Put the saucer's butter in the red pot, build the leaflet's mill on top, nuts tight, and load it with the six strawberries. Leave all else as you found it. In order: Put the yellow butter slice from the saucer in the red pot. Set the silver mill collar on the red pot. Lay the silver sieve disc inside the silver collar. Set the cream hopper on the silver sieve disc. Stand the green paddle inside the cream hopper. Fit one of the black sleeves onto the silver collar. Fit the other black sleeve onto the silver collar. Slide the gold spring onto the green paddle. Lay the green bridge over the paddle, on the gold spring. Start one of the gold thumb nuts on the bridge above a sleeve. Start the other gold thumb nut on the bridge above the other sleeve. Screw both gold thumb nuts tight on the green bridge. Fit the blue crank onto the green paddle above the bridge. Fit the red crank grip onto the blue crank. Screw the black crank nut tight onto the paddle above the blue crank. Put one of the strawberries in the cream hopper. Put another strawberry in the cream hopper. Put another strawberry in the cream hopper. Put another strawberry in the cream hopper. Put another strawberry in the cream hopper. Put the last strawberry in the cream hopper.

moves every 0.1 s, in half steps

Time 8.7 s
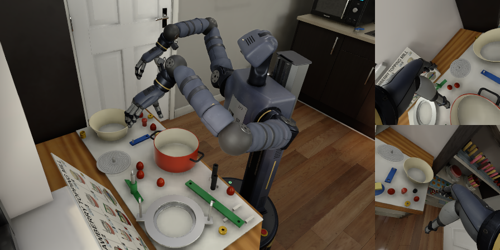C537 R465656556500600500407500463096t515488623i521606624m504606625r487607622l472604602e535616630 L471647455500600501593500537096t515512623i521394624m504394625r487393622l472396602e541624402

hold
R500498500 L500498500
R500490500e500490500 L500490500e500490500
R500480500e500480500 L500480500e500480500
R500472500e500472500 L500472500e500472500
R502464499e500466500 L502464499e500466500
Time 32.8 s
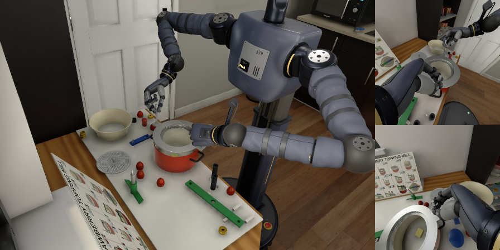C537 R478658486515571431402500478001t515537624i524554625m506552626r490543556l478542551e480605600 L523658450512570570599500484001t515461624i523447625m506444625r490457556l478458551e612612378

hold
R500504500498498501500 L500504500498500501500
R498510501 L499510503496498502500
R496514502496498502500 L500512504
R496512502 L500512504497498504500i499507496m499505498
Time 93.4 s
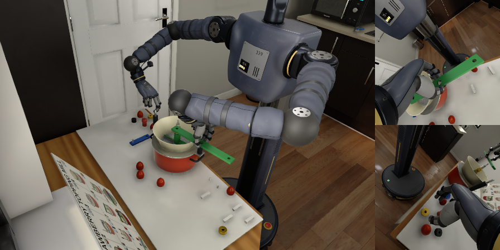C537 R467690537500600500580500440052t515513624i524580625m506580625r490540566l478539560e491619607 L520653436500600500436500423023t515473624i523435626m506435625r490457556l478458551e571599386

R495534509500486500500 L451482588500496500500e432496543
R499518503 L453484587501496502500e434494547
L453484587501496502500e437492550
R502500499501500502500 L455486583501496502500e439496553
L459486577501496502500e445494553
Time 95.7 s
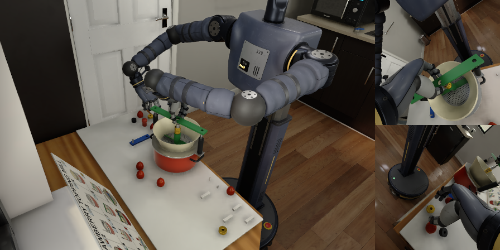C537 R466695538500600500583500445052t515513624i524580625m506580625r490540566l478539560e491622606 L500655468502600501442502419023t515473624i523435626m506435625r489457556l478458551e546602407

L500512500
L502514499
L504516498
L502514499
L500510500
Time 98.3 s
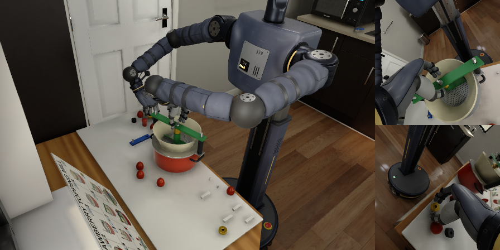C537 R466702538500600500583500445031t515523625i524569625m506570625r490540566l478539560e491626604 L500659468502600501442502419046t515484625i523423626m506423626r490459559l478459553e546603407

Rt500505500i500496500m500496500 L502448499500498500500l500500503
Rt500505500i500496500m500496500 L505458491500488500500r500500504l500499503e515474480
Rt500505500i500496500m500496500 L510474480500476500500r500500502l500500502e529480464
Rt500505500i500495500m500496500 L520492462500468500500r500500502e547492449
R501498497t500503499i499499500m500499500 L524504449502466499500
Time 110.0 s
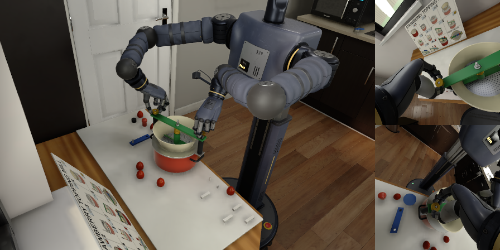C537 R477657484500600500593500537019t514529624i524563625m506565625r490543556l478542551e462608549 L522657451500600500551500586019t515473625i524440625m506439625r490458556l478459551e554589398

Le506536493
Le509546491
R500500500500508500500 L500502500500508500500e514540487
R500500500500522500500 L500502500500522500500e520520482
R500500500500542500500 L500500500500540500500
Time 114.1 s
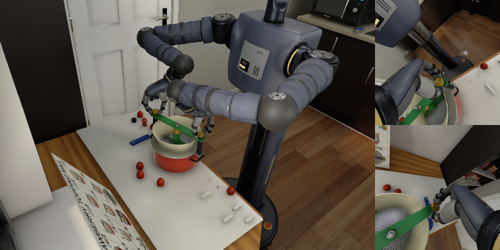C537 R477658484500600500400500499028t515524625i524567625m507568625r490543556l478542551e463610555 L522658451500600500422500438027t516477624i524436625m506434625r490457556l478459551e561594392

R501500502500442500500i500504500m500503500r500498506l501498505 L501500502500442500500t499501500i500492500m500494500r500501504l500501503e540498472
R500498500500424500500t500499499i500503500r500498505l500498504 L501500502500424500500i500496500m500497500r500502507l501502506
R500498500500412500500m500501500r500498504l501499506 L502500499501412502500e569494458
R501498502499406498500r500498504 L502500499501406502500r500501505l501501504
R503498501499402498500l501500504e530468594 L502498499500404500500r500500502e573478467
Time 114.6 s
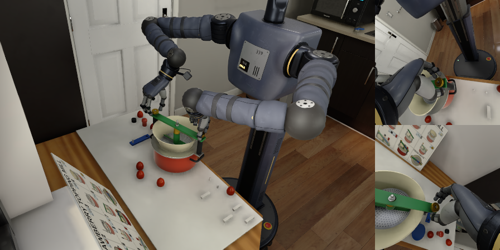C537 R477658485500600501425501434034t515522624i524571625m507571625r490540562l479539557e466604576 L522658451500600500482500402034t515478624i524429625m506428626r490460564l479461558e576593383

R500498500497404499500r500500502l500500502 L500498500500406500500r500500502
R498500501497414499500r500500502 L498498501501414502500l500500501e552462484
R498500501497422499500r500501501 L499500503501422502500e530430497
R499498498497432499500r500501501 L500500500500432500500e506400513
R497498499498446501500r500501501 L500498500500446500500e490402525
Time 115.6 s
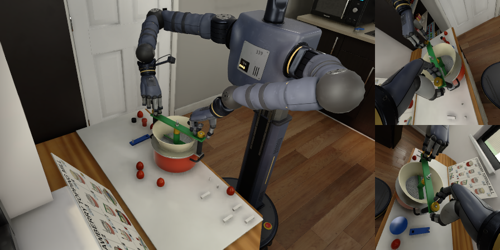C537 R477658485500600500537500407034t515522624i524571625m507571625r490540566l478539559e469599584 L522658451501600499586499448034t515478624i524429625m506428626r490460566l479461560e587574382

R499500498500422500500e479506452 L496498497501422502500
R498502501500412500500 L496498500501412502500
R498500501500406500500 L496498502499404503500e426540522
R500500500500404500500 L498500501498402501500
R500500500500406500500 L498500501500406500500e401528552
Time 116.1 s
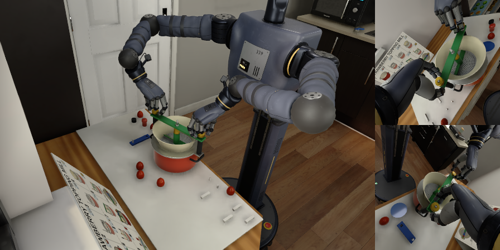C537 R477658485500600500593500463034t515522624i524571625m507571625r490540566l478539559e463601567 L522658451500600500596500528034t515478624i524429625m506428626r490460566l479461560e574588384

R500500500500412500500 L500500500500410500500
R502500499501424502500e491492434 L500500500497424499500e424520550
R502500499501444502500 L501502502497444499500e441496544
R500498500500466500500 L501500502499466498500e465484530
R500500500500484500500e499496483 L503500501499484498500
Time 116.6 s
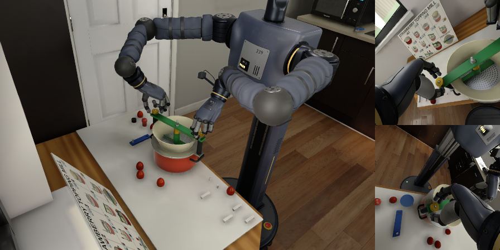C537 R477657484500600500597500523034t515522624i524571625m507571625r490540566l478539559e461600552 L522658451499600500563500578034t515478624i524429625m506428626r490460566l479461560e557591395

hold
hold
hold
hold
hold
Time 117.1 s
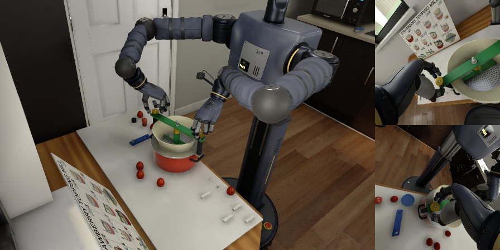C537 R477658484500600500597500525034t515522624i524571625m507571625r490540566l478539559e461600551 L522658451500600500561500579034t515478624i524429625m506428626r490460566l479461560e557590396

L498500501e503516496
Le507534492
Le508542494
Rt500504500i500496500m500495500 Lt500495500i500505500m500505500e507538497
R501500502500496500500 L500500500500496500500e503530501
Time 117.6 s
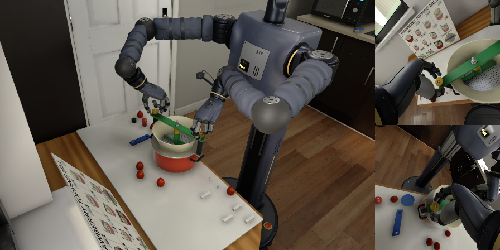C537 R477657484500600500597500525030t515524624i524569625m507569625r490540566l478539559e461600551 L522658451500600500561500579030t515476624i524431625m506431626r490460566l479461560e558598395

Ri500496500 L499500503t500495500i500505500m500506500e500520500
R501500502500502500500t500503500i500496500m500495500 L499498503500502500500t500495500i500505500m500506500e502510499
Rt500503500i500496500 Lt500496500i500505500m500506500e502500499
Rt500503500i500496500m500495500 Lt500500499i499501500m500502499
Rt500499500i500496500m500501500 L501500502t500494498i499502499m500503498r500500499l500500499
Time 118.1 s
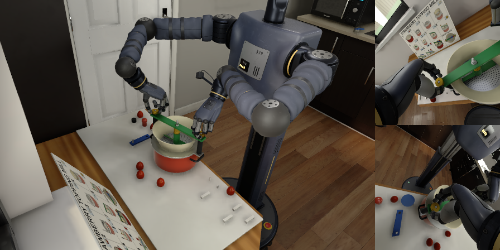C537 R477658485500600500597500525022t515526624i524564625m507564626r490540566l478539559e461600551 L522658451500600500561500579023t515473624i524435626m506435626r490460566l479461560e558600395

Rt500501500i499500500m500499500 Lt501488497i499505498m500505497r500500497l500500497
R500500500500508500500t500506499i499498500m500497499r500500499 L500500500500508500500t501485496i499507498m500507497l501500497
R500500500500518500500t501512498i499496499m499494498r500500497l501500498 L500500500500520500500r500500497
R500500500500534500500 L500498500500534500500t501486496i499507498r500500497l501499497
R500500500500554500500t501511497i500495498m500494498r500500497l501501497 L500498500500552500500
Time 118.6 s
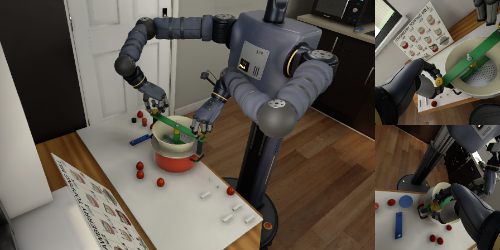C537 R477658484500600500600500506020t515528624i524564626m506563625r490540563l479539557e461600554 L522658451501600500575500566020t515471624i524436625m506436625r490460562l479460555e561598392

R501500502500570500500i499494498m500494498r500500497 L500500500500570500500r500500497e563472456
R501500502500582500500l500500498e512492576 L501500502500582500500r500500497l500500498
R501500502500588500500t501512497r500500497l500500498 L501500502502588499500t501488497i499506499l500500498
R500500500500590500500t502513497m500493498l500500498 L501500502502590499500t501486496i499506498r500499497l500500498e588470462
R500498500498590501500t502515496i499493498m500493497r500500497l500501498 L500500500502590499500l500499498
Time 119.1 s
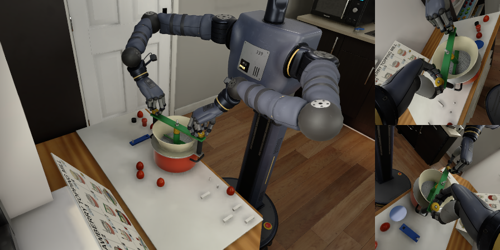C537 R477658484500600501575501433020t515528624i524563625m506562625r490540560l479540554e464599573 L522658451501600499600499493020t515471624i524436625m506436625r491459558l479460552e582591381

R500498500498590501500r500501497l500501498 L502502499502592499500e554452488
R501500502499582498500l500501498 L502500499502582499500r499499499
R501500502500568500500l500501498 L500500500503566501500
R500500500500558500500r499501499 L500500500502558499500
R500498500500554500500 L500500500500554500500r500498499l500499500
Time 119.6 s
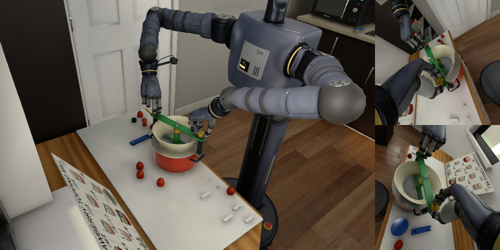C537 R477658485500600500517500402020t515528624i524563625m507562625r490541557l478542551e469597586 L522658451501600500574499433020t515471624i524436625m506436625r490458556l478459551e588577380

R500498500500552500500 L497500499500552500500t501489497e492506502
R500500500500552500500r500502499 L498500501500554500500t501490498i499505499m500505499e501552488
R500498500500554500500 L501500502500556500500t501488497i499506499m499506498e498576490
R502500499500564500500 L503500501500562500500t500486496e486578498
R502500499500574500500 L502500499502574499500t500487497
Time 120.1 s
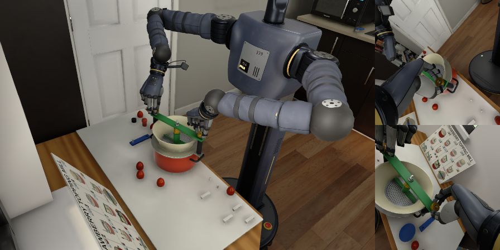C537 R477658485500600501464500407020t515528624i524563625m506563625r490543556l478542551e470598587 L522658451500600500529499404020t516471624i524436625m506436625r490457556l478458551e586589379

R499498498500582500500 L500500500502584499500t500486496i499506498m500506498
R499498498500588500500 L500500500500588500500t500487497m500505498e435520527
R499498498500592500500 L500500500500590500500t500486496m500506498
R499498498501592502500 L500500500500592500500
R502498499501586502500 L500500500500586500500i498507498e430504540
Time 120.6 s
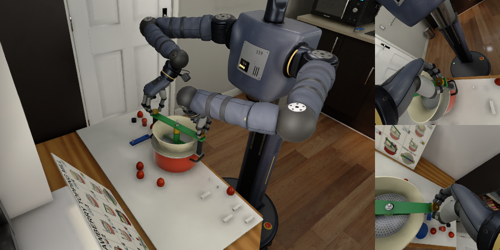C537 R477658485500600499407500462020t515528624i524563625m507563625r490543556l478542551e464604569 L522658451500600501450501414020t516471624i524436625m506436625r490457556l478458551e571597386

R502498499501578502500e485516408 L500500500498578501500
R503498501502562499500e489496426 L500500500498562501500
R503498501502544499500e493482444 L500500500498544501500
R502498499503528501500 L500500500498526501500
L500500500498512501500
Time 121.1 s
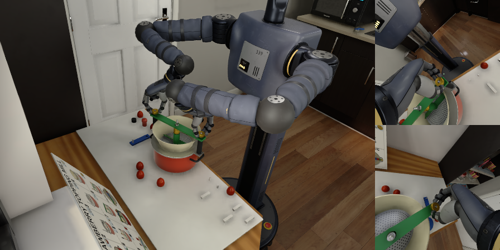C537 R477658485499600500400499505020t514528624i524563625m507563625r490543556l478542551e461604552 L522658451500600501418501443020t516471624i524436625m506436625r490457556l478458551e560596393

hold
hold
Rt501507499i500496499m500496499e498486496 Lt499493498i500504499m500503499
R502500499t499500500i500499500m500499500 L500502500t500501500i500501500m500501500
R502500499500498500500t500498500i500502500m500501500e497482499 L500500500498498501500t500502500i500499500m500499500
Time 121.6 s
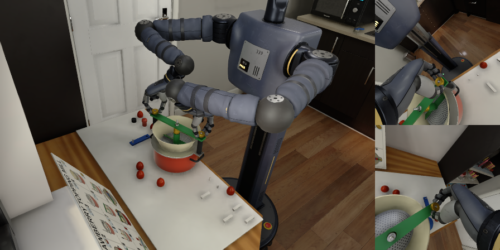C537 R477658485499600500400499505021t514527624i524564626m507564626r490543556l478542551e461602551 L522658451500600501418500443021t516472624i524435626m505436626r490457556l478458551e559596393

R503498501500492500500t500497500i500503500m500503500e496476506 L500500500498492501500t500503500i499497500m500497500
R500498500502480499500t500496500i500504500m500504500 L500500500500480500500t500503500i500496500m500496500
R500498500502466499500t500496500i500506500m500507500r500499502l500499501 L500498500500466500500t500505500i500494500m500494500r500501502l500501501
R500500500500446500500t501497500m500506499r500496504l500500503 L502500499500446500500i500496500r500504504l500500503e538496473
R501500502499426498500m500503500r500499505l500499503 L503500501500426500500t499503500m501497500r500501505l500501503
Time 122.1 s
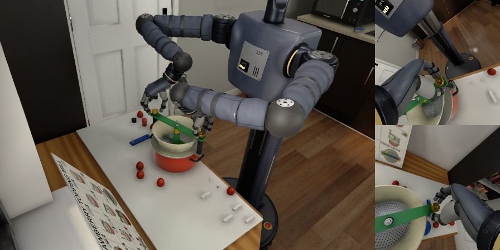C537 R477658484500600500404500472033t515523624i524571626m507571625r490541559l478541553e461598558 L521658451500600500441500419033t516477624i524429626m506429626r490459559l478459553e564596390

R501500502500412500500m500501500r500499503l501498506 L503500501500412500500r500501503l501502506e571492457
R501500502500406500500r500501505 L503500501501406502500r500499505
R501498502500404500500l500500503 L500498500501404502500l500500503
R501498502499406498500l500500502 L500498500500406500500l500500502
R498500501497414499500r500500502 L500500500500416500500r500500502e553462481
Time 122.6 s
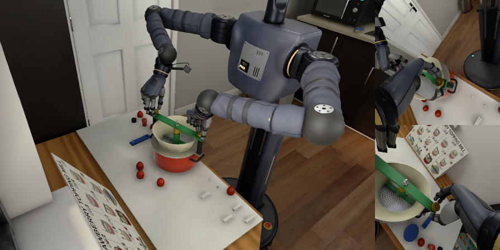C537 R478658485500600501459501409034t515522624i524572626m507572626r490541564l478540558e468595583 L522658451500600499524499403034t515478624i524429626m506429626r490459564l478460558e583593380

R498500501497422499500 L500500500501424502500e536444492
R498500501499430498500r500499501 L500500500501430502500r500501501
R497500499499438498500r500499501l501500501 L500498500502436499500r500501501e511452504
R497498499498442501500 L500498500502440499500
R499498498498442501500 L501500502500442500500
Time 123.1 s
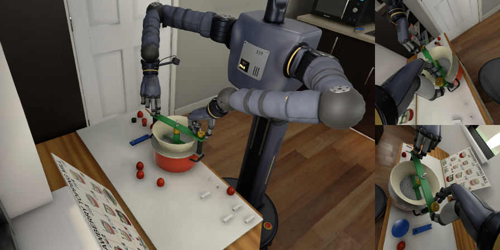C537 R477658485500600500519500402034t515522624i524572626m507572626r490540566l479539560e469592586 L522658451501600500575499434034t515478624i524429626m506429626r490460566l478461559e589580380

R502500499500436500500 L501500502500438500500
R502500499500432500500 L497500499500432500500
R500502500500426500500 L496500497499426503500
R500500500500416500500 L497498499499416503500e458540509
R500500500500406500500 L498498501501406502500
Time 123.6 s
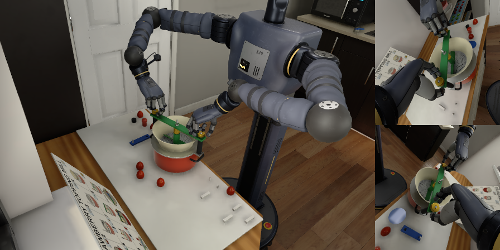C537 R477657485500600500578500437034t515522624i524572626m507572626r490540566l479539560e465595576 L522658451500600500600500498034t515478624i524429626m506429626r490460566l478461559e586590380

R500500500500404500500 L498498501500402500500e409534537
R500502500500406500500 L498500501500404500500
R500500500500410500500 L498500501498410501500e404530555
R500500500503420501500e491498425 L500502500497420499500e414508557
R500498500501440502500 L502500499499438498500e436488548
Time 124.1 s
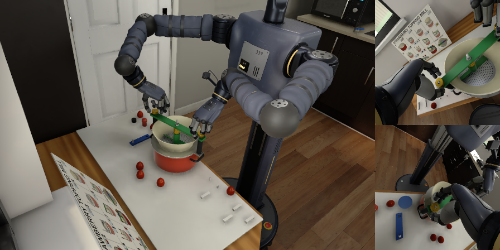C537 R477658484500600500599500513034t515522624i524572626m507572626r490540566l479539560e461597555 L521658451499600501570500571034t515478624i524429626m506429626r490460566l478461559e563598391

R500498500500460500500 L502500499499460498500e461480530
R501500502500480500500 L501500502499482498500
hold
hold
R500500500501498502500t500501500i500498500m500498500 L500500500500498500500t500499500i500502500m500503500e495490504
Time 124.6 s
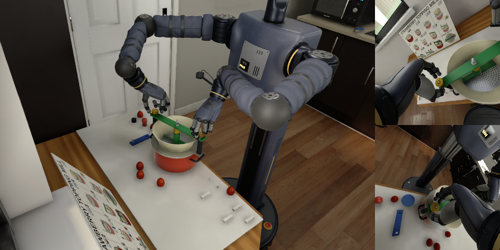C537 R477658485500600500596500526034t515522624i524572626m507572626r490540566l479539560e461596551 L522658451500600500560500580034t515478624i524429626m506429626r490460566l478461559e557595395

R500500500500496500500t500505500i500494500m500494500 L500500500500494500500t500495500i500506500m500506500e492484506
R500500500500500500500 L501500502500498500500e494480505
R500500500500504500500t500504500i500494500m500494500 L501502502499504498500t500496500i500506500m500506499e495480504
Rt500504500i500494500m500494500 Lt500496500i500506500m500506499
Rt500504500i500494500m500494500 L502500499500502500500t500501500i500506500m500506500
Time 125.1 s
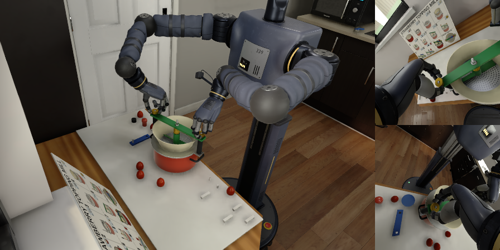C537 R477658485500600500597500526022t515527625i524564626m507564626r490540566l479539560e461595550 L521658452500600500560500580022t515474625i524437626m507436626r490460566l478461559e556591396

R500502500t500499500m500499499 Li500504500m500501500
R498502501500502500500t500506499i499498499m500497498l500500499 L500500500500502500500t500494499i499502499m500502499
R498502501500514500500t501512497i499496498m499495497r500500497l500500497 L500500500500512500500t500486497i499503498m499503498r500500497l501500498
R500500500500526500500t502516496i498494498m499492497 L500500500500526500500t500485496i499504498m499505497
R500500500500544500500r500500497 L500500500500544500500t500488497m500504498r500500497l501500497
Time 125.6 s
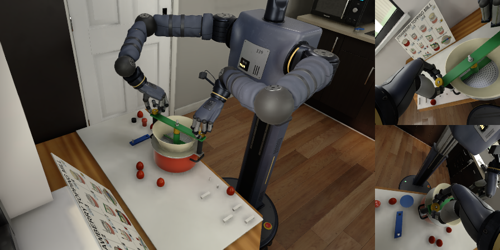C537 R477658485500600500599500512020t515528624i524562626m506564625r490540563l479539557e461596553 L522658452500600500571500570020t515472624i524438625m506437625r490460563l479461557e558590395

R500500500500562500500i499493498m500491497r500500497l501500498 L502500499500562500500t500491498r500500497
R501500502500578500500l501501498 L502500499500576500500t500490497m500505498r500500497l500500498
R501500502500586500500r500500497l501501498e514492580 L502500499500586500500t500489497i499506498m500506498r500500497l500500498
R498500501500590500500r500500497l500500498 L502500499500590500500t500487497i499507498r500500497l500500498
R498500501500592500500 L502500499502592499500m500507498l500499498
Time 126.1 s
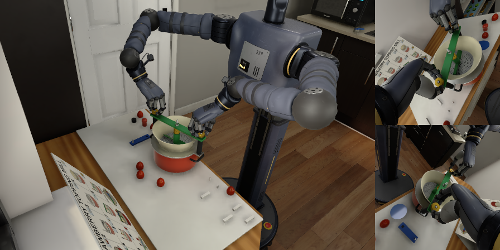C537 R477658485500600501580500441019t515529624i524562626m506564626r490540559l479540554e464596570 L522658451500600499600500502020t515472624i524437625m507436625r491460559l479460554e577584383

R498500501498592501500r500501497l500500498 L502500499502592499500m499507497r500499497l500499498
R499500503498588501500e525482561 L503502501502588499500l500499498e539444497
R499500503500568500500 L500500500502568499500
R499500503500548500500i498492498r499501499l500501499 L500500500502548499500m500508497r499499499l500499499
R498500501500538500500 L500500500502538499500
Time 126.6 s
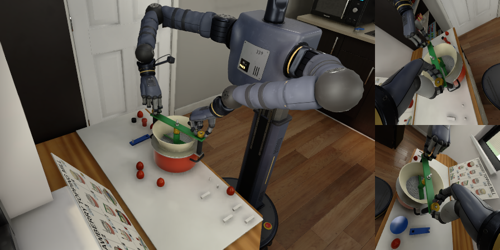C537 R477658485500600500529500404019t515529624i524562626m506564626r490541557l479541552e468593584 L522658452500600500581500442020t515471624i524438625m506436625r490459557l478459551e586571383

R498500501500536500500 L502500499500536500500t501490497i499506498m500507498r499499499l500499499
R498500501499536503500t500514496r500501499l500501499 L499500498500536500500m500506498r500498499e479456526
R498500501501536502500 L499500498500536500500t501489497m500507497
R500500500500538500500 L499500498500536500500t501487497i499507498m500508497e511552477
R500500500500540500500 L499500498500538500500t500491498i499505499m500505498e516582468
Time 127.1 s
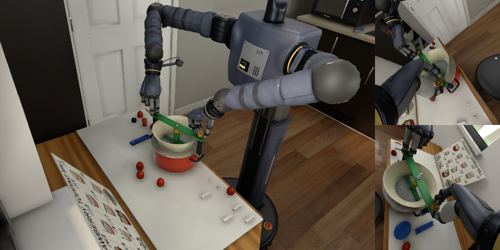C537 R477658485500600500495500400019t515529624i524562626m506564626r490542556l478542551e470592586 L522658452500600500558500418020t515472624i524438625m507436625r490457556l478458551e583568385

R500500500500538500500 L500500500500540500500i499504499e515582471
R498500501500544500500 L500500500500546500500e503580483
R498500501502560499500 L500500500500562500500t501491498
R498500501502576499500 L500500500500576500500
R497500499500586500500 L498500501500586500500t501490497i499505498m499506498
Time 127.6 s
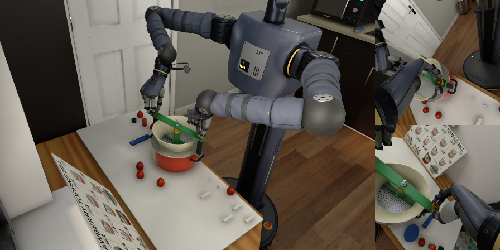C537 R477658485501600501443501418019t515528624i524562626m506563626r490542556l478542551e468595583 L522658451500600500505500400020t515472624i524438625m507436625r490457556l478458551e582587381

R497500499499592503500 L498500501500590500500t501491498i499504499e435528527
R500500500499592503500 L498500501500592500500t501490497
R500500500500590500500 L498500501500590500500t501488497i499505499e429508541
R500498500502582499500 L498500501500582500500t500487497i499507498m500506498
R501498502502572499500e490514418 L498500501498572501500t499486497e446496539
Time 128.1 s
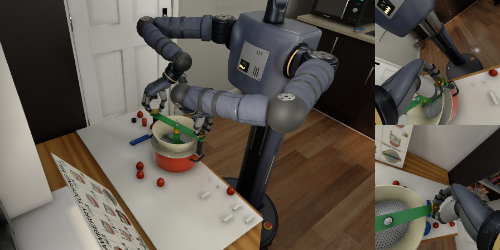C537 R477658485500600500401500484019t514528624i524561626m506563626r490542556l478542551e462601560 L522658451500600501432501427020t516472624i523438626m506437625r490457556l478458551e564592390

R501500502500554500500e495496438 L498500501498554501500
R503500501500536500500e495484458 L501500502498536501500t499487496
R503498501502518499500 L501500502498518501500m500507497
L498500501
hold
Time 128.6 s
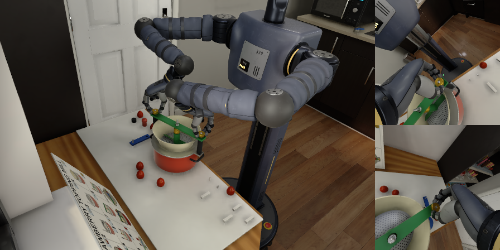C537 R477658485500600500400500507019t514528624i524561626m506564626r490542556l478542551e461600551 L522658451501600501417501445020t516472624i523437626m506437625r490457556l478458551e558592394

hold
R500500500t501511497i499495498m500494498r500501500e499490498 Lt499490497i499506498m500505498
R500502500t500504499i500498499m500498499e497482499 L498502501t500497499i500502499m500502499
R501500502500498500500t500499500i500501500m500501500r500499500e499482498 L498500501498496501500t500501500i500499500m500499500
R501498502500492500500t500498500i500502500m500502500r500499500e501484502 L498498501498492501500t500502500i500498500m500498500
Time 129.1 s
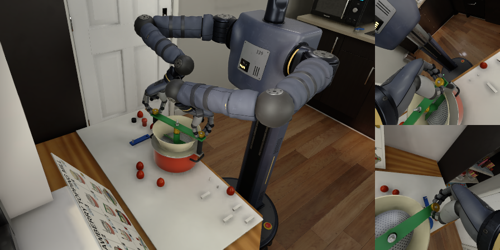C537 R477658485500600500400500506022t514527624i524563626m506565626r490542556l478542551e461597550 L522658451501600501418501443023t516474624i524436625m506436625r490457556l478458551e558592394

R500498500500480500500t500497500i500503500m500503500e501486515 L498500501498480501500t500503500i500496500m500496500
R500500500500466500500t500496500i500504500m500504500 L500500500498466501500t500504500i500496500m500496500
R501500502500446500500t500494500i500508500m500506500r500500503l501498502 L502500499498444501500i500492500m500494500r500502504l500502504
R501498502500426500500t501497500r500499503l500499503 L502500499498426501500t499502500i500495500m500496500r500501504l500501503e553496463
R501498502500412500500t501499500r500499507l501498506 L503500501500414500500r500502507l501502506
